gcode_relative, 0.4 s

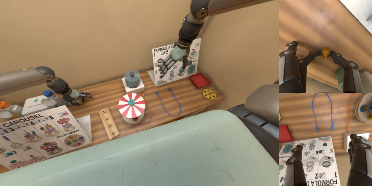R 458 -322 267, 0 0 -100, 0 100 0, 126, tips 0 -75 145, 23 74 147, 0 74 147, -23 74 147. L 534 333 25, 0 -1 -100, -58 82 0, 21, tips 0 20 145, 23 -81 144, 0 -18 146, -23 -87 141. Base. Camera 121 -18 668, 50 -14 -86, -27 -96 0

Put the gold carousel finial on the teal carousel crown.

T2 G91 G1 X0.3 Y-0.5 Z16.6 A0.0 B0.0 C0.0 S5.9
